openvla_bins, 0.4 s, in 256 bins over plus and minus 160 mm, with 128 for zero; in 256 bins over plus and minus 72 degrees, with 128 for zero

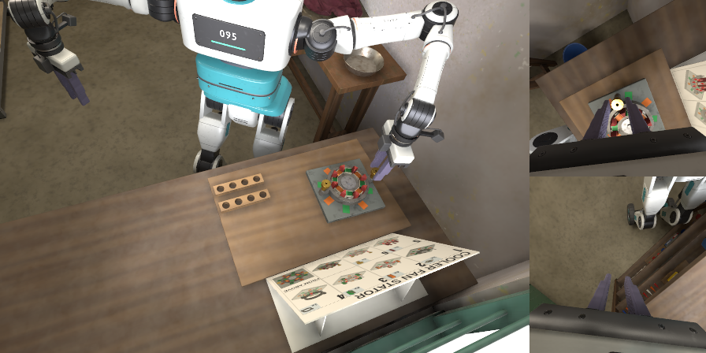R -545 -233 924, -8 51 85, 84 50 -23, 32. L 347 -18 976, -8 51 86, 2 86 -51, 36. Base. Camera 900, 8 -52 -85

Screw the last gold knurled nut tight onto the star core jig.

128 128 128 128 128 128 63 128 128 128 132 100 81 0 128 128 128
